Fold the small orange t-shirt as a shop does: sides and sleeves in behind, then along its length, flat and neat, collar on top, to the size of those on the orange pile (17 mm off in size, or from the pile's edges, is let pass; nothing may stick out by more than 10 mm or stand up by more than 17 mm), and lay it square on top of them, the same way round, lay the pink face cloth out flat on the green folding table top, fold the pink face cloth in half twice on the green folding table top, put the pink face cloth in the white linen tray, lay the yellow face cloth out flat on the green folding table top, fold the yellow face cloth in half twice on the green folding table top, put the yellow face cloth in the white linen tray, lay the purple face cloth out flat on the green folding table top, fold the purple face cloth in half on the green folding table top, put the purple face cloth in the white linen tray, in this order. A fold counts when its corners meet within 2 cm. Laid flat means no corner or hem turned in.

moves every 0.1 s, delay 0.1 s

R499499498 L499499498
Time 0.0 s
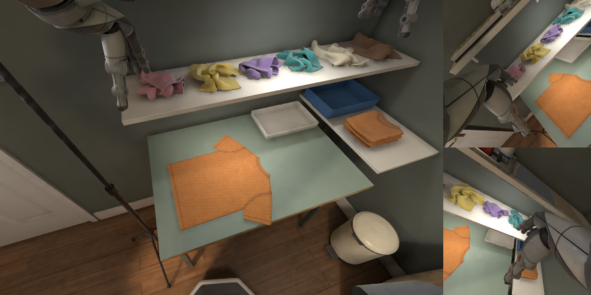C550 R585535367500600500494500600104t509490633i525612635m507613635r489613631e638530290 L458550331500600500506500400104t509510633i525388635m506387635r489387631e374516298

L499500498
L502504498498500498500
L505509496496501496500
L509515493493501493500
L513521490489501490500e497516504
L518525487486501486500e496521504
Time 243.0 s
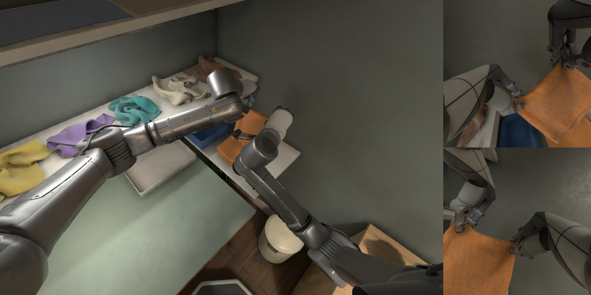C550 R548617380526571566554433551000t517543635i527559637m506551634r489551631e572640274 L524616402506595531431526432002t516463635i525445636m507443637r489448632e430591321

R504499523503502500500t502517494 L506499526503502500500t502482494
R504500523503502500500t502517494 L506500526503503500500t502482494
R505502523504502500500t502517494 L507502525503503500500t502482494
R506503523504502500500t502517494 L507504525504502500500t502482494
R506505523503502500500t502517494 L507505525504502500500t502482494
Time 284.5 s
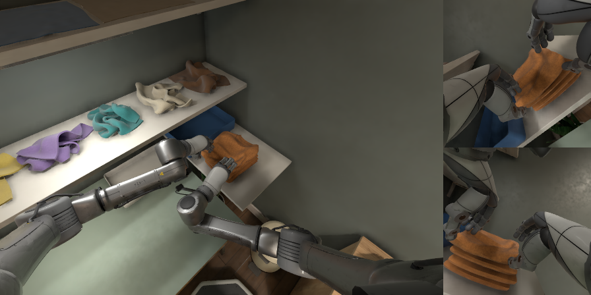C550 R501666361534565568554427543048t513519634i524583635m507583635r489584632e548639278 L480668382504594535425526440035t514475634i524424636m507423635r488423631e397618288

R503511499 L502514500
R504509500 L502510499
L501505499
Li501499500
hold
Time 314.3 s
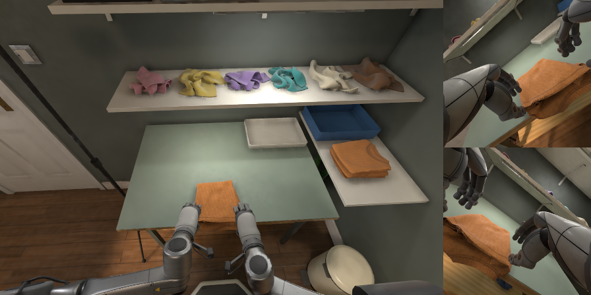C550 R515688318494585552490448585034t514525634i525576635m507576635r489577631e599640235 L474688317500596528498528404034t514474634i525424635m507424636r488424631e392635248

R497512491508500501500 L508510498507500499500
R497513492506499501500 L507511498506500500500
R498514495504499501500 L505512498504500500500
R500515498502500500500 L502513500
R500516500 L501513502501500500500e503501504
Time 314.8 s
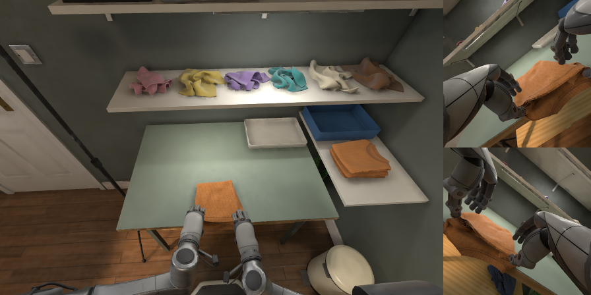C550 R514695316492579561490439578035t514525634i525576635m507576635r489577631e596641235 L478694317500593537498537407035t514475634i525423635m507424636r488423631e396637246

R500516502 L500513503
R500514504 L499512504
R500509505 L499508506
R500504506500500500500 L500503508
R499500508 L500501509
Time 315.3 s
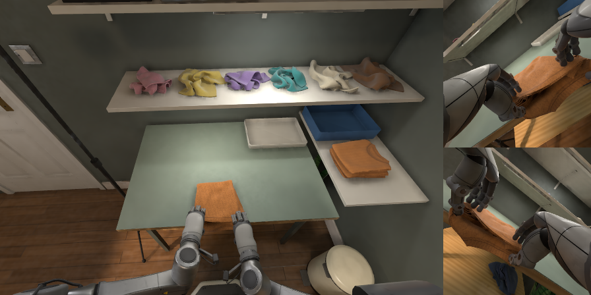C550 R514702318493579561490438578035t514525634i525576635m507576635r489577631e593642238 L478700320500593538498538407035t514475634i525423635m507424636r488423631e398638247

R499499510 L499500510
R500499509e500500510 L499499510
R500499507 L500499507
R500499503 L500499503
hold
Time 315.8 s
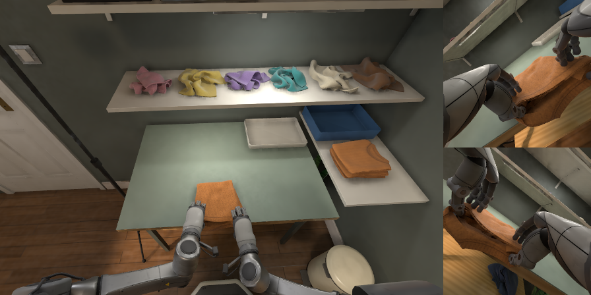C550 R514702322493579561491439578035t514525634i525576635m507576635r489577631e593642241 L477700325500593537498537407035t514475634i525423635m507424636r488423631e399638250

L500499499
hold
hold
R500497500t500503500i500498500m500497500r500497500 L500497499t501497500i500502500m500503500r500502500
R500495500t501505500i500495500m500495500r500495500 L500494498t501494500i500505500m500506500r500505500
R500494500t501505500m500495500r500495500 L500492498e497498502
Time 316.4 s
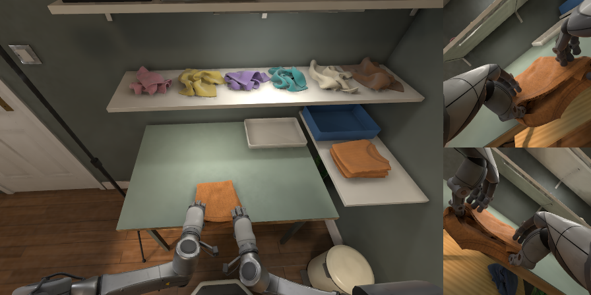C550 R513702323493579561490439578034t514525634i525576635m507575635r489577631e593642241 L477700325501593537498537407034t514475634i525424635m507424636r488424631e399638250

R500494500t501505500i500495500m500495500r500495500 L500492498t501495500i500505500m500506500r500505500e497498503
Rt501504500i500495500m500495500r500495500 Lt501496500i500505500m500506500r500505500
Rt501504500i500495500m500494500r500495500 Lt501496500i500505500m500506500r500505500
Rt501504500i500495500m500494500r500495500 Lt501496500i500505500m500506500r500505500
Rt501504500i500495500m500494500r500495500 Lt501496500i500505500m500506500r500505500
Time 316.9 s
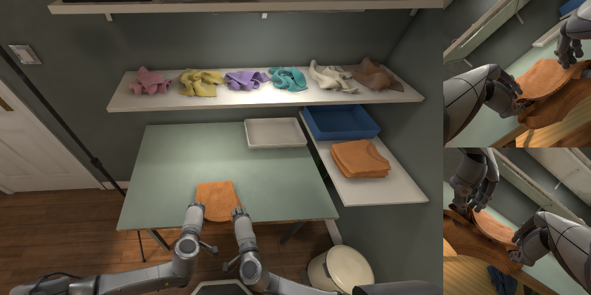C550 R513700323493579561490439578019t516532634i525567635m507567636r489568631e594642241 L477697325500593537498537407017t516467634i525432635m507434636r488432631e398637251

Rt501504500i500495500m500494500r500495500 Lt501496500i500505500m500506500r500505500
Rt501504500i500495500m500494500r500495500 Lt501496500i500505500m500506499r500505500
Rt501504500i500494500m500494500r500494500 Lt501496500i500505500m500506499r500505500
Rt501504500i500494499m500494499r500494500 Lt501496500i500505500m500506500r500505500
Rt501504500i500494499m499493499r500494500 Lt501495500i500506500m500505500r500505500
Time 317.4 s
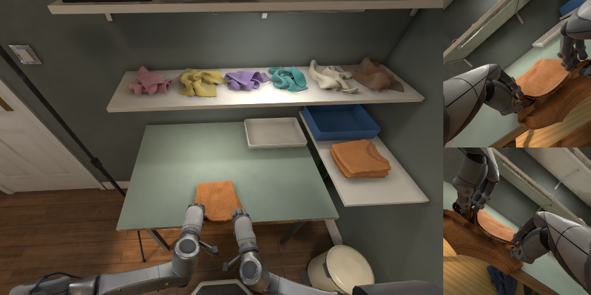C550 R513700323493579561490439578005t516538634i525560636m507558636r489560632e593642241 L477697325500593537498537407003t517461634i525440636m507444635r488440631e398637251

Rt501506500i500494499r500494500 Lt501494500i500506500r500505500
Rt501503499 Li499507499m500504499r500505500
Rt501505499i499496499m500497498 Lt501492498i499505498m499505498r500504500
Rt501511497i498496498m500495497 Lt502486496i498507498m499507497
R500499499t502516495i498494497m500494497 L500499499t502481494i498509497m499508496
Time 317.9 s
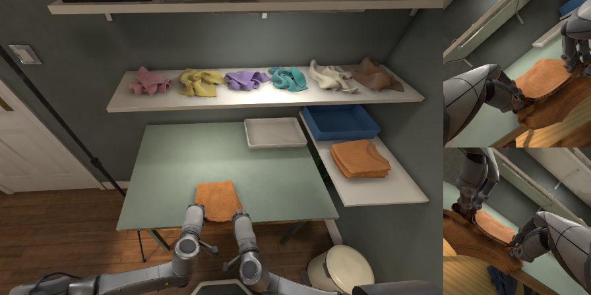C550 R513700323493579561490439578002t516537635i526555636m506554637r489552632e593642241 L477697325501593537498537407000t516461636i525445636m507445637r488448632e398637251

R500495500t502518494i498492497m499493497 L500495500t502481494
R500490501t502517495 L500491501499500500500t502481494
R501485503499500500500t502517495 L499486503498500500500t502481494
R501480504t502517495 L498482504497500500500t502481494
R500478505499500500500t502517495 L498480504497500500500t502481494
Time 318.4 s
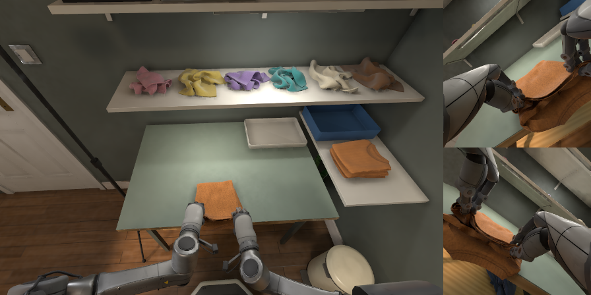C550 R514696324493579560490439579000t517539635i525556636m506555637r489552632e595641241 L477694326501593536498536407000t517460636i526446636m507445637r488449631e397637251

R500478505498500500500t502517494 L498480504497500500500t502481494i497509497e495495510
R501482504t502517494 L499483504t502481494
R501488502t502517494m500492496 L499489502498500501500t502481494
R500493501t502517494 L499494501t502481494
Rt502517495 Lt502481494
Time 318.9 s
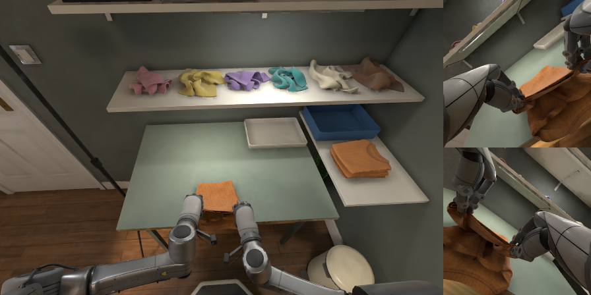C550 R514686326493581558490441580000t517539635i525556636m506555637r489552632e597640240 L476685328501595531498531405000t517460636i525447635m507445637r488449631e395635254

R500499499t502517495 L500499499t502481494
Rt502517495 Lt502481494
Rt502517494 Lt502481494
R500496501499500500500t502517494 L500497501499500500500t502481494
R500490506498500499500t502517494 L500491504498500500500t502481494
R500484511497500499500t502517494 L500485508496500500500t502481494
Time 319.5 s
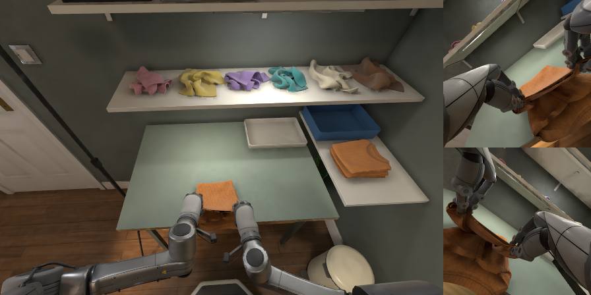C550 R514685327493581558490442581000t517539635i525556636m507555637r489552632e597640240 L476684328500595530498530405000t517460636i525447635m507445637r488449631e395634255

R500479516495500500500t502517494e500499513 L500481511494500500500t502481494
R499477519494500500500t502517495i498491497e499499518 L500480515492499500500t502481494
R499479521494500499500t502517495e497499520 L500481517492500500500t502480494
R500481522494500499500t502517495e496499521 L500482519493500500500t502480494
R500483523494501499500t502518494e496499524 L500484519493500500500t502480493
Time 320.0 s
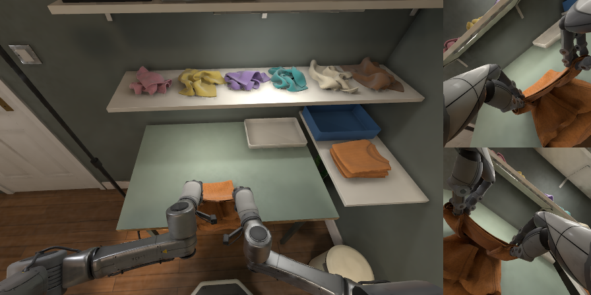C550 R514676336493586550490450586000t516539635i525555636m507554637r489552632e597640247 L476675335501598519498519402000t517460636i525447635m507445637r488449631e395632264

R500485523494501499500t502518494 L500486521493500501500t502480493
R500487525494500499500t502518494 L500488523493500501500t502480493e505488528
R500488526493500499500t502518494 L501489525492500500500t502480494e505486529
R500489527493500499500t502518494 L501489528492500500500t502480494
R500490527493500499500t502518494 L500490527493500500500t502480493
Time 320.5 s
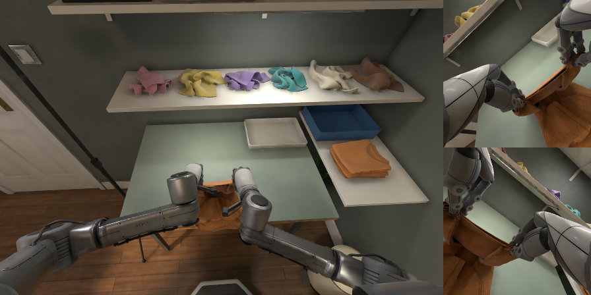C550 R514669349495592539489461591000t516539635i525555636m507554637r489552632e594639261 L476669347500600505498505400000t517460636i525447635m507445637r488449631e397626278

R500492524494500499500t502518494 L500492525494500500500t502480493
R500494520495500499500t502518494 L500494521496500500500t502480493
R500496515496500499500t502518494e497493521 L500495517497500500500t502480493
R500497509t502518494 L500497510t502480493
R500498503499500500500t502518494 L500498503t502480493
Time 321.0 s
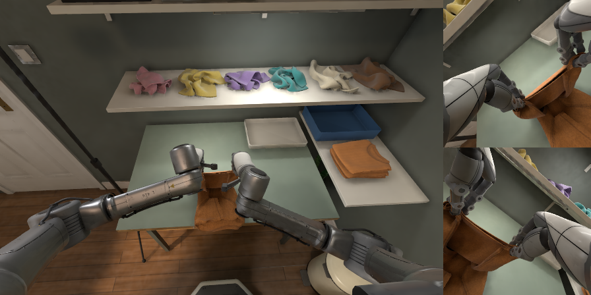C550 R514666360496596529488471595000t517539635i525555636m507554637r489552632e592635274 L476666358500600494498494400000t517460636i525447635m507446637r488449631e401621288

R500498499t502518494 Lt502480493
Rt502518494 Lt502480493
R500499499t502518494 L500500499t503480493
Rt502518494 Lt503480494
Rt502518494 Lt503480494
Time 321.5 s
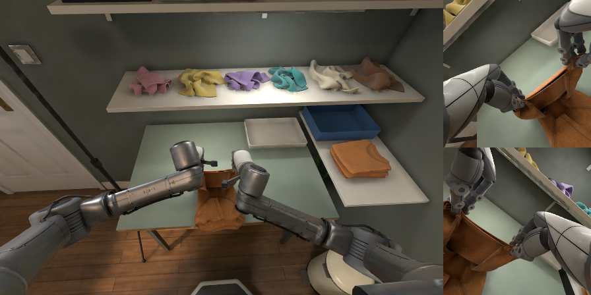C550 R514665362497596527488473596000t517539635i525555636m507554637r489552632e592635275 L476665361500600494498494400000t517461636i525447635m507446637r488449631e402620289

Rt502518494e500504503 Lt503480493e499500505
Rt502518494e500506504 L500498499t503480493e499503506
R500498499t502518494e500508505 Lt503480493e500506505
Rt502518494e500508506 Lt503480493e500507505
Rt502518494e500510506 Lt503480494e500508506
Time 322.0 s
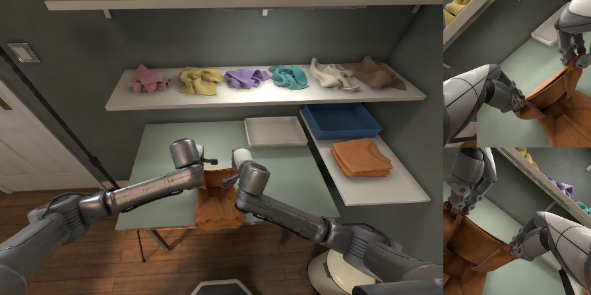C550 R514662362496596527488473595000t517539635i525555636m507554637r489552632e592634276 L476662361500600494498494400000t517461636i525447635m507446637r488449631e401619290

Rt502518494e500511507 L500498499499500500500t503480494e500509506
Rt502518494e500513508 Lt503480493e500511507
Rt502518494e500514509 Lt503480493e500511507
Rt502518494e499515509 Lt503480493e500512508
Rt502518494e499516510 Lt503480493e500512508
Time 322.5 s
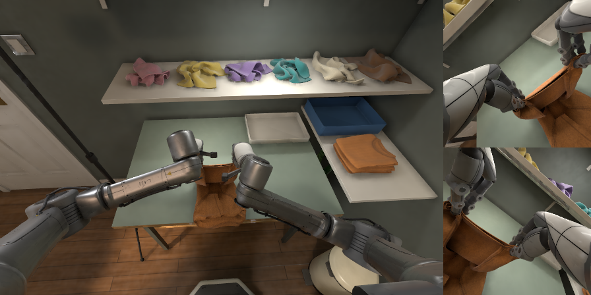C550 R514654362496596527488473595000t517539635i525555636m507554637r489552632e592632279 L476654361500600493498493400000t517461636i525447635m507446637r488449631e400616293

Rt502518494e499516510 Lt503480494e500513508
Rt502518494e498515510 Lt503480494e500513508
Rt502518494e498515510 Lt503480493e501512508
Rt502518494e498515511 Lt503480493e501512508
Rt502518494e497515511 L500499499t503480493e501512508
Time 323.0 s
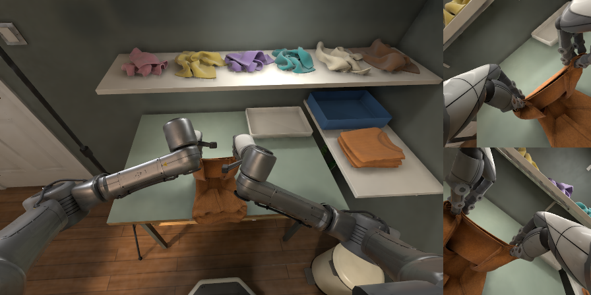C550 R514643362496596527488473595000t517539635i525555636m507554637r489552632e592630284 L476643361500600493498493400000t517461636i525447635m507446637r488449631e400612297

Rt502518494e497515511 Lt503480493e501512508
Rt502518494e497515512 Lt503480494e501512508
Rt502518494e497515512 Lt503480494e502512509
Rt502518494e496515512 Lt503480493e502512509
Rt502518494e496514512 Lt503480493e502512509
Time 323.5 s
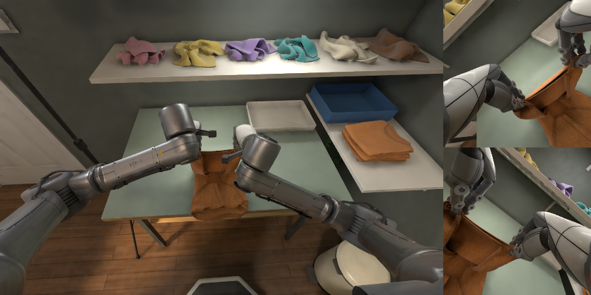C550 R514632362496596527488473595000t517539635i525555636m507554637r489552632e591627289 L476631361500600493498493400000t517461636i525447635m507446637r488449631e400608301

Rt502518494e496514512 L500499499t503480493e502511509
R500499499t502518494e496512511 Lt503480493e502510508
Rt502518494e497509509 Lt503480494e502508506
Rt502518494e497507508 Lt503480494e502506505
Rt502518494e498506506 L500500498t503480493e501505504
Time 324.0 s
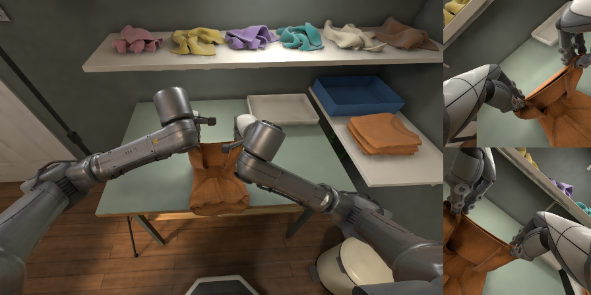C550 R514621362496596527488473595000t517539635i525555636m507554637r489552632e589624295 L476621361500600493498493400000t517461636i525447635m507446637r488449631e401604305

R500500499t502518494 L500500499t503480493e501504503
Rt502518494 Lt503480493e501503502
Rt502518494 L500500499t503480493
Rt502518494 Lt503480494
Rt502518494 Lt503480494
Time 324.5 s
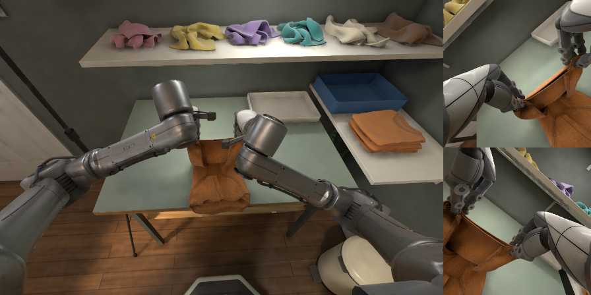C550 R514618362496596527488473596000t517539635i525555636m507554637r489552632e588623297 L476618360500600493498493400000t517461636i525447635m507446637r488449631e401602306

Rt502518494 Lt503480494
Rt502518494 Lt503480493
Rt502518494 Lt503480493
Rt502518494 Lt503480493
Rt502518494 Lt503480493
R500500502t502518494 L500499502t503480493
R501500508t502518494 L501500507t503480494
R501501514499500500500t502518494 L501502514t503480494
R501503520t502518494 L501503520t503480493
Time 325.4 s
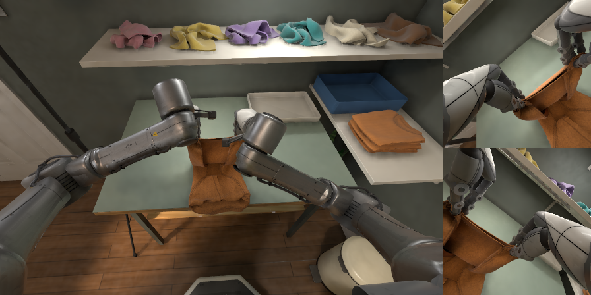C550 R514618365497596527488473596000t517539635i525555636m507554637r489552632e588623297 L477618363500600493498493400000t517461636i525447635m507446637r488449631e402602307

R502505523499499500500t502518494 L501504523501501500500t503480493
R502506524499499500500t502518494 L501506523t503480493
R502506523499500500500t502518494 L501507522t503480494
R502506522499500500500t502518494 L501507521t503480494
R501508521499499500500t502518494 L501508521t503480493
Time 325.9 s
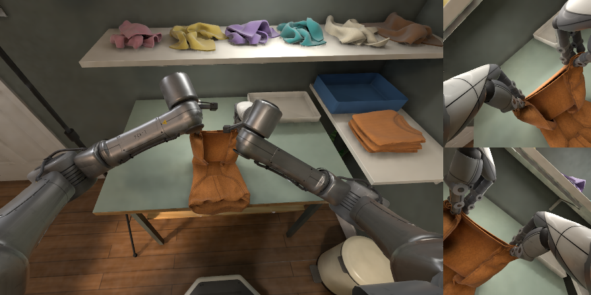C550 R515621376497597524487476596000t517539635i525555636m507554637r489552632e587620301 L477621375500600493497493400000t517461636i525447635m507446637r488449631e405600309

R501508520499499500500t502518494e500493508 L501508521501501500500t503480493
R502509520t502518494 L501509520t503480493
R502511519499500500500t502518494 L501511519t503480493
R501513518t502518494 L501513518t503480494
R501514518499499500500t502518494 L501514517500501500500t503480494
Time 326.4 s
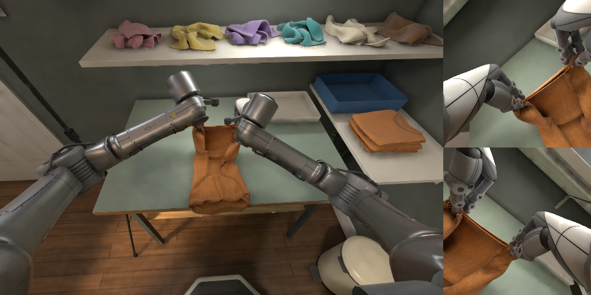C550 R515628389497598521486479597000t517539635i525555636m507554637r489552632e587617304 L478627387499600493496493400000t517461636i525447635m507446637r488449631e409598312

R501515517t502518494 L501516517t503480493e508498504
R501516517499499500500t502518494 L501517517t503480493e508498504
R501518516t502518494 L501517516t503480493
R501518515499500500500t502518494 L501518515500501500500t503480493
R501517515499500500500t502518494 L500518515t503480494
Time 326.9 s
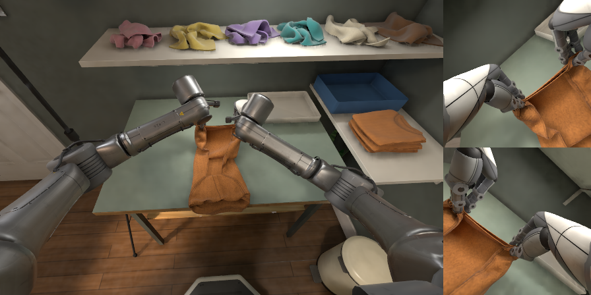C550 R516637399497598518485482597000t517539635i525555636m507554637r489552632e584616306 L479637397499600492495492400000t517461636i525447635m507446637r488449631e414598314

R501517515499500500500t502518494 L500518515500500499500t503480494
R501518514499500500500t502518494 L500518515499500499500t503480493
R500519514499500500500t502518494 L500518514499500500500t503480493
R500518513498500499500t502518494 L501518513499500500500t503480493
R501515511t502518494 L500516511499500500500t503480493
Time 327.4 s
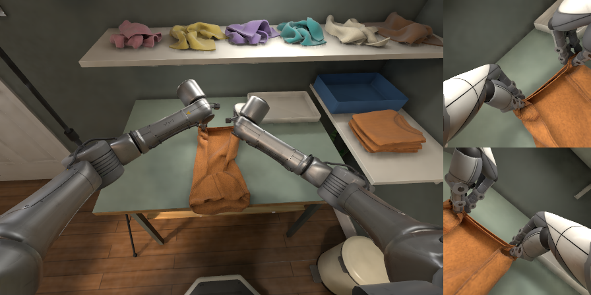C550 R517648408498599514485486598000t516539635i525555636m507554637r489552632e580615309 L479647406499599488494488401000t517461636i525447635m507446637r488449631e421598316

R500512509499500500500t502518494 L500513509499500500500t503480494
R500510506t502518494 L500510506499500501500t503480494
R501506503500500500500t502518494 L500506503t503480493
Rt502518494e499496504 L500502501t503480493
R500499500t502518494 Lt503480493
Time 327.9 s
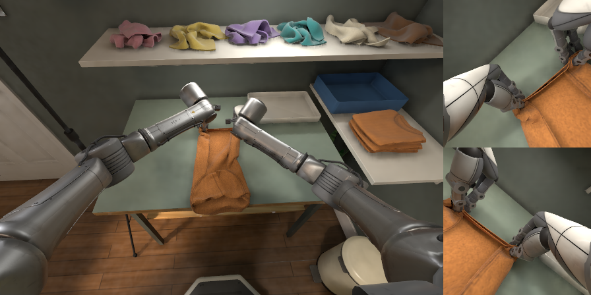C550 R517654411498599512485488598000t516539635i525555636m507554637r489552632e576614310 L479654410499599486494486401000t517461636i525447635m507446637r488449631e428597318

Rt502518494 Lt503480493
Rt502518494 Lt503480493
Rt502518494 Lt503480494
Rt502518494 Lt503480494
R499498498t502518494 Lt503480493
Rt502518494 Lt503480493
Rt502518494 Lt503480493
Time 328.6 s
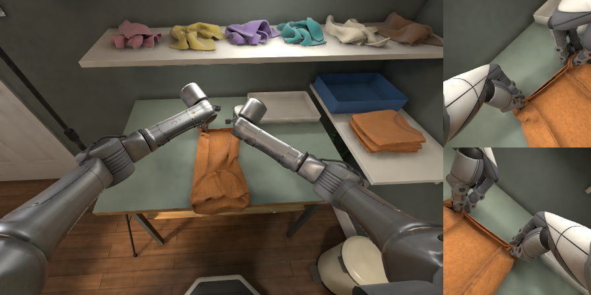C550 R517654412498599512485488598000t516539635i525555636m507554637r489552632e577614311 L479654410499599486494486401000t517461636i525447635m507446637r488449631e428597318

Rt502518494 Lt503480493
Rt502518494 Lt503480493
Rt502518494 Lt503480494
R500499501t502518494 L499499500t503480494i498508497
R499499503t502518494 L499500502t503480493
R499500505t502518494 L499500504t503480493
R499501506t502518494 L498500506t503480493
R498501507t502518494 L498500507501499499500t503480493
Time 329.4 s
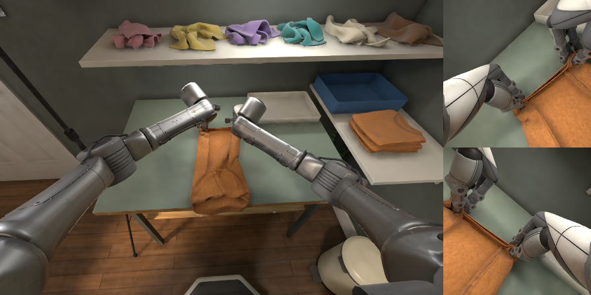C550 R516654414498599512485488598000t516539635i525555636m507554637r489552632e576613312 L479654412499599486494486401000t517461636i526448635m507446637r488449631e429596318

R498501507t502518494 L498500507t503480494
R498500507t502518494 L498501507502500500500t503480494
R498500506t502518494 L498501506t503480493
R499500505t502518494 L499500504t503480493
R499500503t502518494 L499499503t503480493
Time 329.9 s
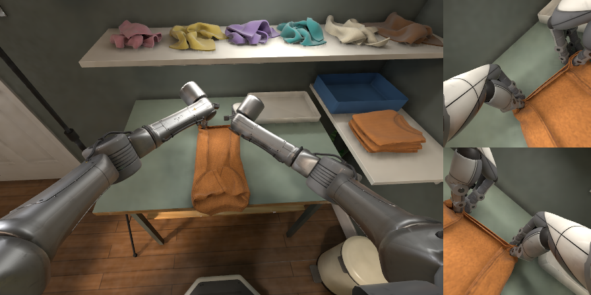C550 R515655418498599512485488598000t516539635i525555636m507554637r489552632e572611314 L478655416499599488495488401000t517461636i526447635m507446637r488449631e433595319

Rt502518494 Lt503480494
Rt502518494 Lt503480494
Rt502518494 Lt503480494
Rt502518494 Lt503480493
Rt502518494 Lt503480493
Rt502518494 Lt503480493
Rt502518494 Lt503480494
Rt502518494 Lt503480494
Rt502518494 Lt503480494
Rt502518494 Lt503480493
Rt502518494 Lt503480493
Rt502518494 Lt502480493
R500499500t502516495i498493497m500494497r500501500 Lt502482494i498506497m500506496r500499500
R500500502t500506497i499503500m500504498r500509501 L499499500t501493497i499496500m500496498r500491501
R499500503t499494498i499511499m500517500r500515501 L499500502t499506498i499490500m500483501r500483500
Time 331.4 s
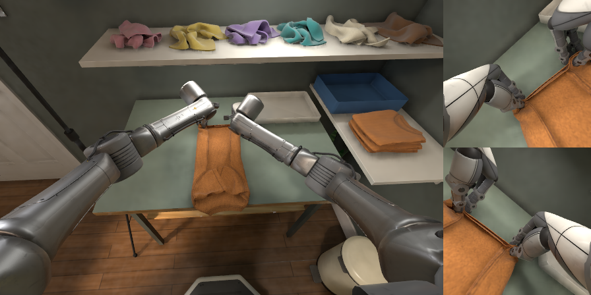C550 R515655419498599512485488598000t516539635i525555636m507554637r489552632e571611315 L478655417499599488495488401000t517461636i526447635m507446637r488449631e434594320

R499499505t498488499i500517500m499514500r500517500 L500499504t498512498i501480500m499486499r500480500
R500498505t498487500i500517499m499514499 L500498505t498514499i500479499m499486499r500487499
R499497505501500500500t499492500i500510500m500506499r500508499 L500497505501500500500t499508500i500487500r500493500
R499497504502500500500t500498500i500502500 L500496504502500500500i499496500m500496499
R499495504 L499495503502500500500
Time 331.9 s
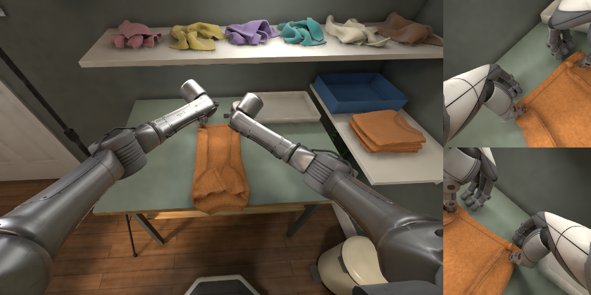C550 R515655422498599512485487598031t515527634i525575635m506573635r489571632e569609316 L478655420499599488495488401030t515473634i525426635m506427635r488427631e437592321

R500495504502500501500r500501500 L499495503502500500500t500499500i500501500
R500495504503500501500 L499494503503500500500
R500495503503500500500 L499494502503500500500
R500493502503500500500 L499494502503500500500
R499493502503500501500 L499494501503500499500
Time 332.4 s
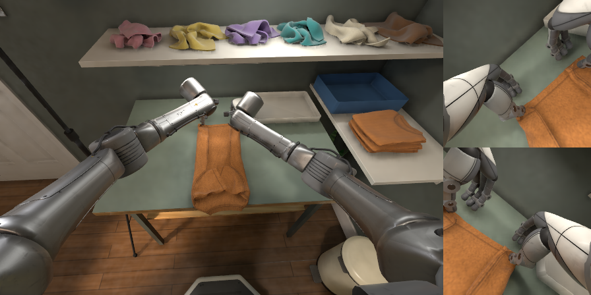C550 R515654424497599516485484597030t515527634i525574636m507574635r489574631e569609317 L478653423499600492495492400030t515472634i525426635m506426635r488426632e437591321

R500495501503500501500 L500495500503500499500
R500497500502500500500 L500496499502500500500
hold
hold
hold
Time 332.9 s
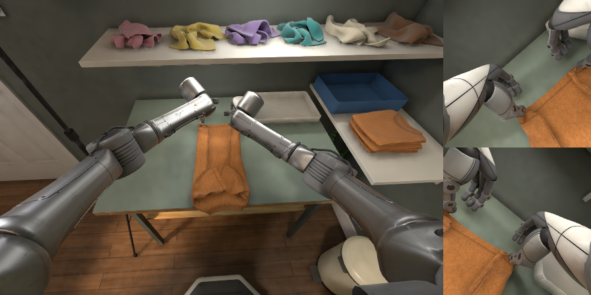C550 R515651426497598520485480597030t515527634i525574636m507574635r489574631e569609316 L477651424500600496495496400030t515472634i525426635m506426635r488426632e436592321

R501491495505500501500 L498492496504500500500
R503484492509500501500 L497484493509500500500
R505480490510500501500 L494479488511500499500e468510491
R508479490509499502500 L490477483510501499500
R512482491506498502500 L485480478507503499500
